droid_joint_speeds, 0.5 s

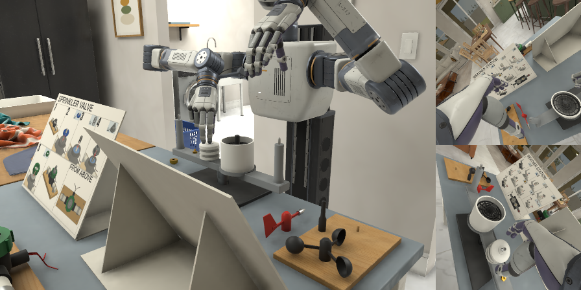R joints 98 23 -92 113 -114 67 -123, 481 58 147, 2 -1 -100, 77 64 1, 74, tips 15 3 125, 24 91 125, 6 92 125, -10 42 59, -22 41 53. L joints 84 52 -34 110 71 -115 41, 502 291 347, 0 0 -100, -100 0 0, 96, tips 15 12 123, 21 -106 124, 4 -106 125, -13 -107 122, -28 -104 102. Torso joints 604. Camera 1124 820 417, -63 -72 -29, -74 67 -3

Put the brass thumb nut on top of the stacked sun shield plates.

[0.35, 0.05, 0.31, -0.14, 0.50, 0.29, -0.13, 0.21, 0.000, 0.000, 0.000, 0.000, -0.002, 0.000, 0.000, 0.000, 0.000, 0.000, -0.001, 0.011, 0.001, -0.002, 0.008, 0.00, 0.00, 0.00, 0.00, 0.00, 0.00, 0.00, 0.00, 0.000, 0.000, 0.000, 0.000, 0.000, 0.000, 0.000, 0.000, 0.000, 0.000, 0.000, 0.000, 0.000, 0.000, 0.000, 0.000]
